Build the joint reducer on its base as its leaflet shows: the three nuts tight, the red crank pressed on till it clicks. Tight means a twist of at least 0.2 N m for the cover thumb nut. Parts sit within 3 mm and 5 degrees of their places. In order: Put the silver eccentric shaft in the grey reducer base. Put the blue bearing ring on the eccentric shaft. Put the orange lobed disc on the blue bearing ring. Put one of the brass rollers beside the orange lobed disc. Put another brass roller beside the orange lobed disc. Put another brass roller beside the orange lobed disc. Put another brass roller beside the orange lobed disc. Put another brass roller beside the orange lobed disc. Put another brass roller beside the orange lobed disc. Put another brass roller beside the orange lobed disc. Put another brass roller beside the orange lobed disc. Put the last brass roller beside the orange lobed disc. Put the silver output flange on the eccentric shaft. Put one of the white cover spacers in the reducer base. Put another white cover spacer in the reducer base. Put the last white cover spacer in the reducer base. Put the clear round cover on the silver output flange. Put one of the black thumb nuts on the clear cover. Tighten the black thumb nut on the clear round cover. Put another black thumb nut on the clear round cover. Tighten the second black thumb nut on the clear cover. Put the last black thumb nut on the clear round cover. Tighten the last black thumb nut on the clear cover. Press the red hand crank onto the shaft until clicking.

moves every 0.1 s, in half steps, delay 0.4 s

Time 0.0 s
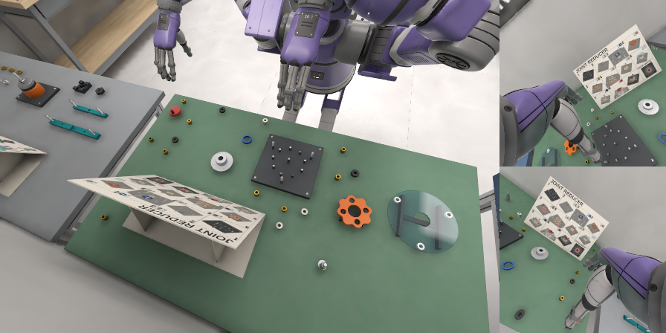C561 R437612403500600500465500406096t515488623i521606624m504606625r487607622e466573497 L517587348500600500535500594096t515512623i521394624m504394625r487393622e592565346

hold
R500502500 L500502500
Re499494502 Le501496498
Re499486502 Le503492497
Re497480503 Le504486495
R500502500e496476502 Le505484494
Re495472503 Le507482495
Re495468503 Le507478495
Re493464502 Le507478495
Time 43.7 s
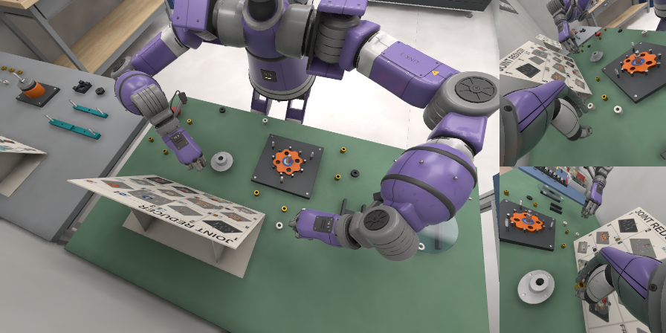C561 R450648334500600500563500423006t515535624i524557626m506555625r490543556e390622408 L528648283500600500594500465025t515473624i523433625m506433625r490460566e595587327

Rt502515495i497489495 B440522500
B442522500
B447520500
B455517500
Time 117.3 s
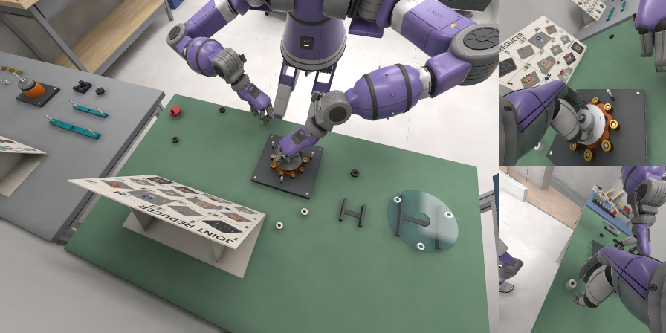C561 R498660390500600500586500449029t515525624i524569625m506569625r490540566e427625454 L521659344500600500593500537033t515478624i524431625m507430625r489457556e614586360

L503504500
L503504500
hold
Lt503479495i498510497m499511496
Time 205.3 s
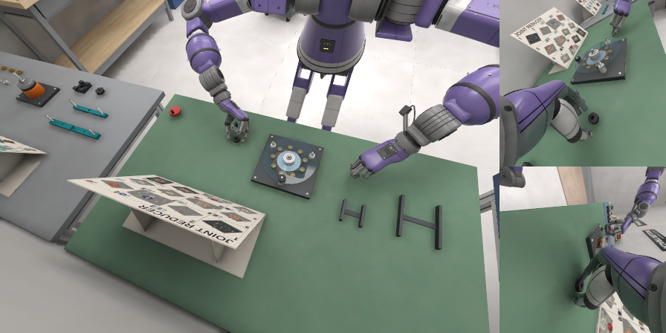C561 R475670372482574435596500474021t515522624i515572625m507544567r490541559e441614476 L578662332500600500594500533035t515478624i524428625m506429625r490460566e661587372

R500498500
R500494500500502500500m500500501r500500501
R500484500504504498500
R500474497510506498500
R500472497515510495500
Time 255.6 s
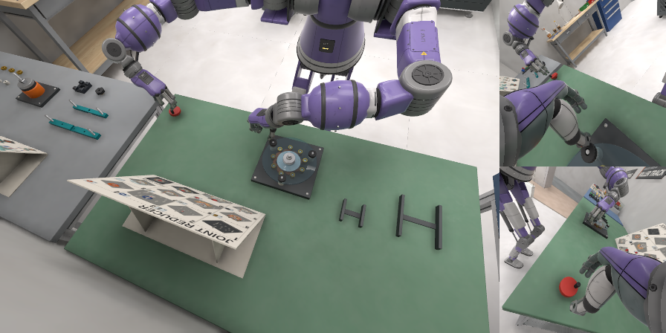C561 R406655408500600500586499449059t515510624i524584625m507583626r490540566e436594464 L502658370500600500576500435046t508483623i524423626m506423625r490460566e590598350

L471500491t506485501
L467500508t506485501e466494505
L469500523t504490500
L498498546t504488500
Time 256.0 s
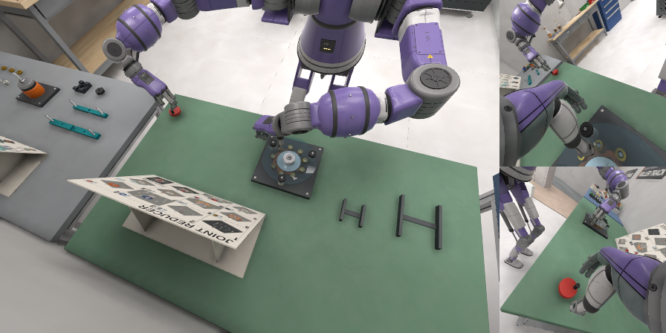C561 R406655407500600500586500449059t515510624i524584625m507583626r490540566e436594464 L505659362500600500576500435063t508501623i524423626m506423625r490460566e594600349

L532498552t507487500
L547500519t512491501
L538502475t509499501
L513502461t501502500
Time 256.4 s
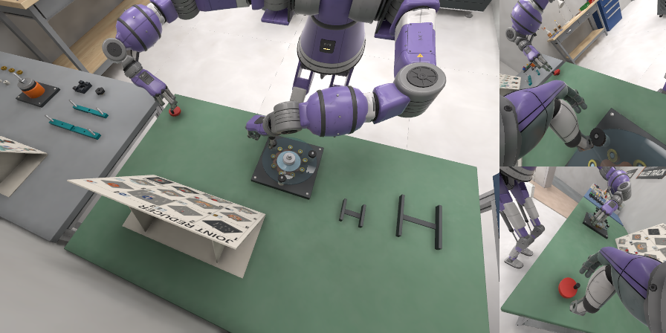C561 R406655408500600500586500449059t515510624i524584625m507583626r490540566e436594464 L499659363500600500576500435055t510493624i524423626m506423625r490460566e587600350

L493502465t497506500
L478500476t493507500e479496503
L470498482t489507500
L460498500t488502500
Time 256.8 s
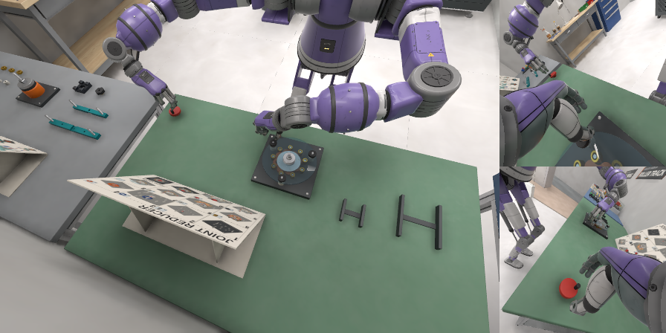C561 R407655408500600500586500449059t515510624i524584625m507583626r490540566e436594464 L505659367500600500576500435039t519477624i524423626m506423625r490460566e594599349

L456500520t487494500
L469498523t490486500
L487498515t497484500
Lt501489500
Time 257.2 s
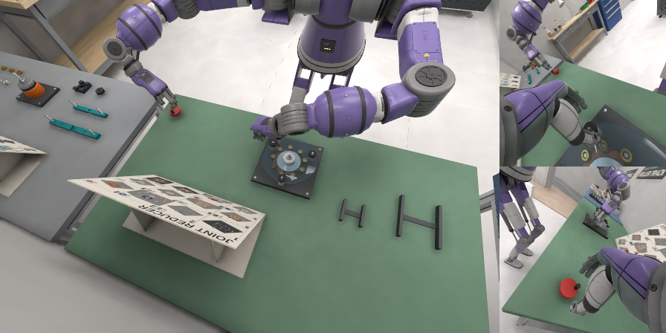C561 R407655408500600500586500449059t515510624i524584625m507583626r490540566e436594464 L503659362501600500576500435054t525492624i524423626m506423625r490460566e591599350

Lt504498500
Lt505502500
Lt504503500
L512500513
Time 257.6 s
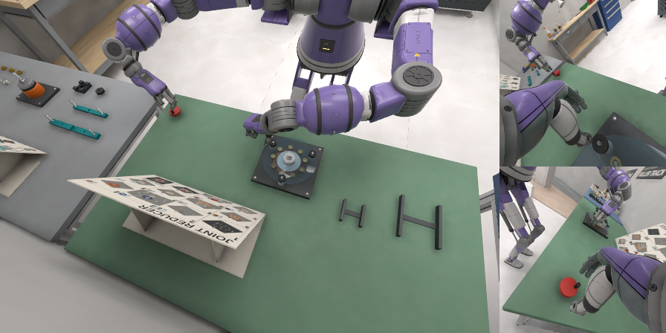C561 R406655408500600500586500449059t515510624i524584625m507583626r490540566e436594464 L497659365500600500576500435047t509485624i524423626m506423625r490460566e586600351

L535500536t501501500
L546502529e545488491
L543502493t505505501
L524500463
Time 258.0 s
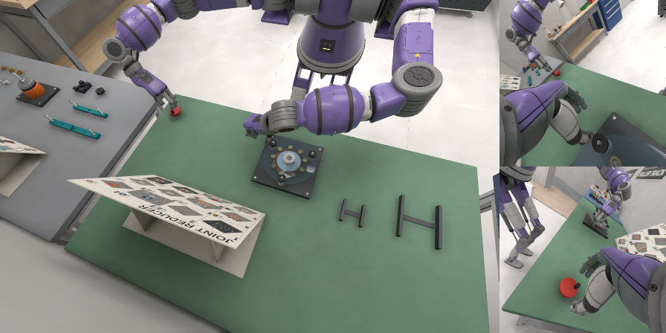C561 R406655408500600500586500449059t515510624i524584625m507583626r490540566e436594464 L497659365500600500576500435045t514483624i524423626m506423625r490460566e586600351

L504502459t500504501
L486500470t497504500
L473500479t494503500
L464500495t492499500
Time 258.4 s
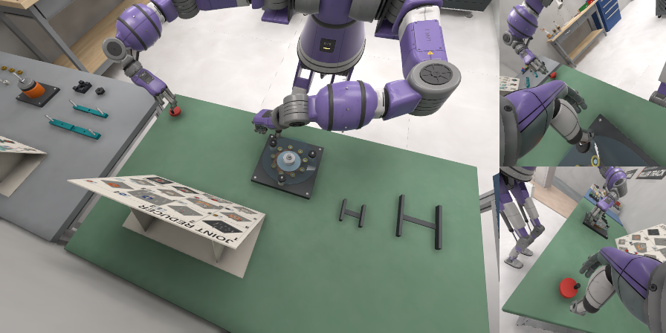C561 R406655408500600500586500449059t515510624i524584625m507583626r490540566e436594464 L505659367500600500576500435044t517482624i524423626m506423625r490460566e593598349

L457500516t492494500
L476500537t494490500e479492503
L514500557t499487499
L541498538t505488500
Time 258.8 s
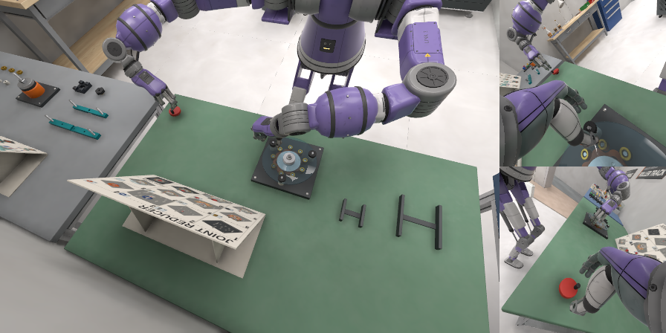C561 R406655408500600500586500449059t515510624i524584625m507583626r490540566e436594464 L503659361500600500576500435054t519492625i524423626m506423625r490460566e592600350

L544498498t513493501
L527500465t513502501
L507504458t508508501
L489504467t502516502
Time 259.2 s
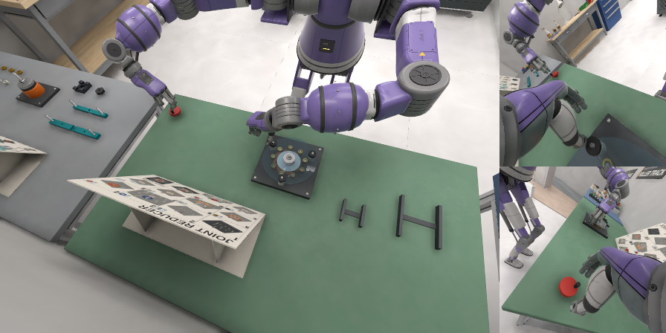C561 R406655408501600500586499449059t515510624i524584625m507583626r490540566e436594464 L501659368500600500576500434042t500480622i524423626m506423625r490460566e589599350

L477502475t494519503
L468504485t492521503
L460504500t486521503e462496507
L477504520t482518502
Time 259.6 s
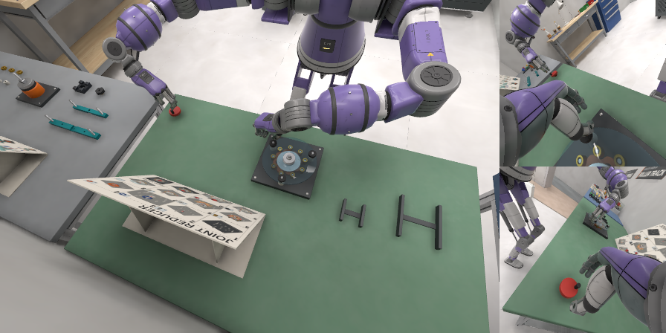C561 R406655408500600500586500449059t515510624i524584625m507583626r490540566e436594464 L505658364500600501576500435031t526469622i524423626m506423625r490460566e594599349

L513504537t477512501
L536504523t477506500
L537502487t480502499
R500500500 L521500463t484499499
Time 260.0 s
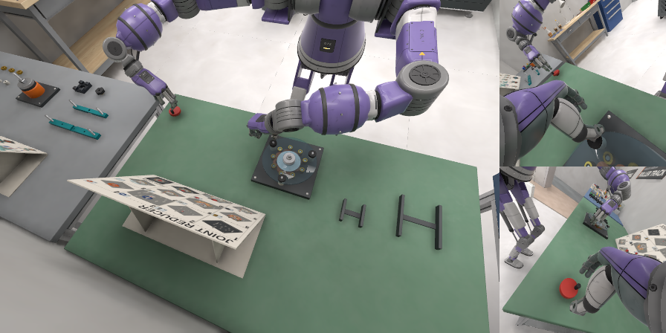C561 R407655408500600500586500449059t515510624i524584625m507583626r490540566e436594464 L499658365501600501577500436049t536487623i524423626m506423625r490460566e588599350

L501500459t487498499
L485500468t490495499
L475500483t502493500
L470500498t510494501e466496505
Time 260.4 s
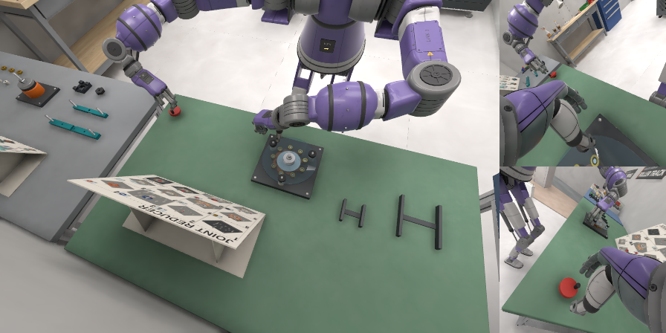C561 R406655408500600500586500449059t515510624i524584625m507583626r490540566e436594464 L505659367500600500576500435054t513492624i524423626m506423625r490460566e593598349

L464500514t512496501e465494507
L473500532t509497500e475494505
L492500552t507497500e494492500
L523500547t507498500
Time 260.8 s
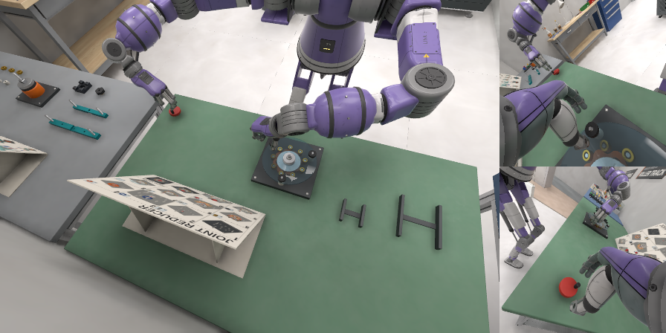C561 R406655408500600500586500449059t515510624i524584625m507583626r490540566e436594464 L502659361500600500576500435049t504487624i524423626m506423625r490460566e592600350

L550500519t502499500
L549500489t499500500
L526500467
L503500463
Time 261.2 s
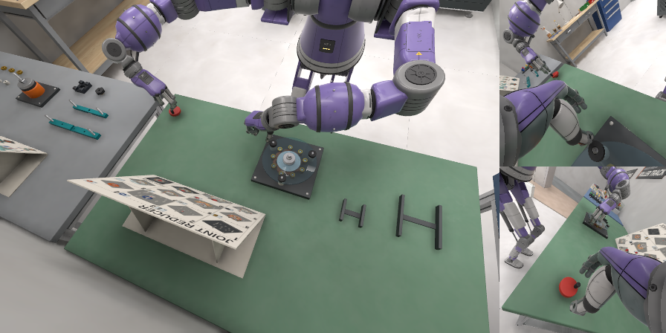C561 R406655408500600500586500449059t515510624i524584625m507583626r490540566e436594464 L498659367500600500576500435046t514484624i524423626m506423625r490460566e587598350

L492502467
L490500475
Lt493500500
Lt491498500
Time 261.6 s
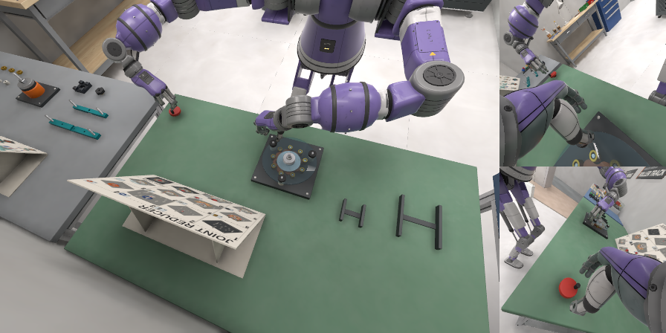C561 R406655408500600500586500449059t515510624i524584625m507583626r490540566e436594464 L506659366500600500576500435045t517483624i524423626m506423625r490460566e595598349

Lt492497500
Lt492495499
Lt494494499
Lt495493499
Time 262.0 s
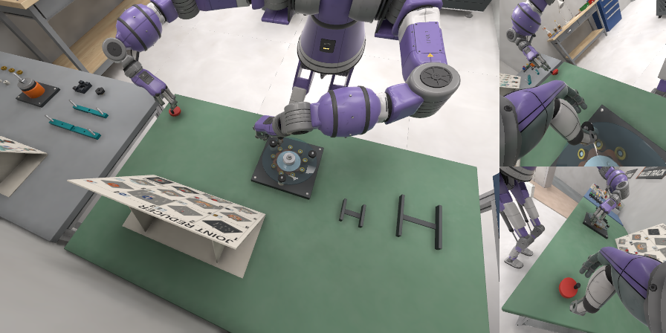C561 R406655408500600500586500449059t515510624i524584625m507583626r490540566e436594464 L505659362500600500576500435049t519487625i524423626m506423625r490460566e594600349

Lt497492499
Lt498492499
L492498501t499491499
L481498497t500491499
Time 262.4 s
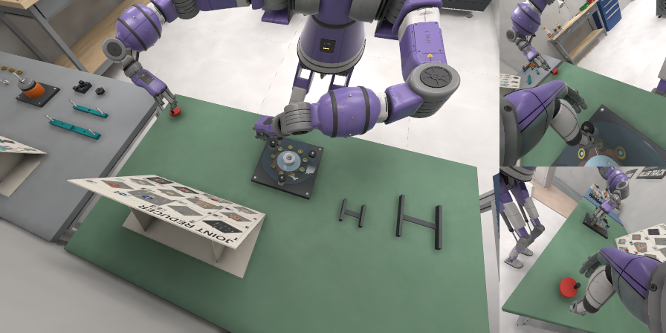C561 R406655408500600500586500449059t515510624i524584625m507583626r490540566e436594464 L505659362500600500576500435050t513488624i524423626m506423625r490460566e594600349

L469498499t500490499e469496505
L458498514t501489499e462494507
L467498535t502488499
L504500551t505490500
